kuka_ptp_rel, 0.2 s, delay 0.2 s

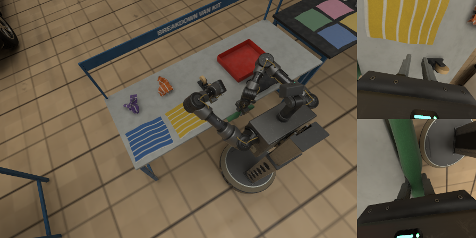R joints 107 -8 -104 125 -68 5 131, 320 12 21, 0 0 -100, -100 -1 0, 28. L joints 127 29 -117 125 -67 0 93, 514 207 146, 37 1 -93, 93 1 37, 28. Torso joints 606. Base. Camera -134 696 1407, 43 -15 -89, -48 -87 -9

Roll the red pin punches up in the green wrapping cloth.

R: PTP_REL {A1 -0.09, A2 0.38, A3 -0.28, A4 -1.31, A5 -0.04, A6 0.35, A7 -1.65}
R: GRIP(17.6)
